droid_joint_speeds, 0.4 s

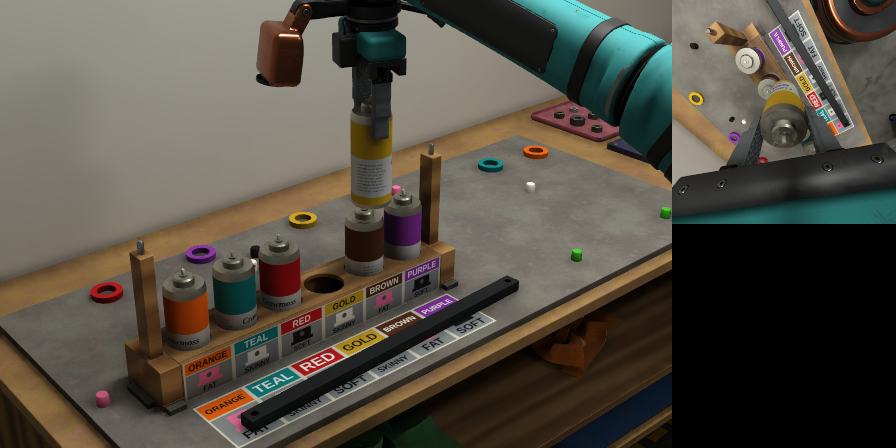R joints 11 3 72 0 105 -64, 646 -117 293, 0 0 -100, -79 61 0, 51. Base. Camera 29 897 738, 49 -75 -44, -84 -55 -1

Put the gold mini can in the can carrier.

[-0.13, 0.02, 0.31, 0.00, -0.33, 0.13, 0.63, 0.000, 0.000, 0.000]
